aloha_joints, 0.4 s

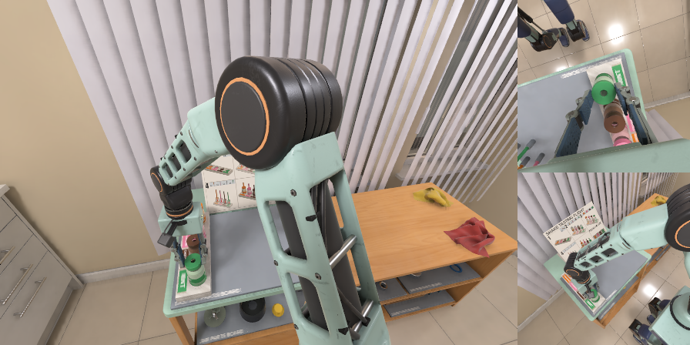R joints -19 25 16 108 -6 50 38, 406 247 143, -6 0 -100, 1 100 0, 47. Torso joints 385. Base. Camera 8 120 699, 81 -14 -57, -17 -99 0
[-0.340, 0.439, 0.272, 1.882, -0.104, 0.880, 0.667, 0.34, 0.385, 0.000, 0.000, 0.000]

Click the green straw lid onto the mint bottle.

[-0.342, 0.447, 0.270, 1.886, -0.107, 0.868, 0.668, 0.27, 0.385, 0.000, 0.000, 0.000]
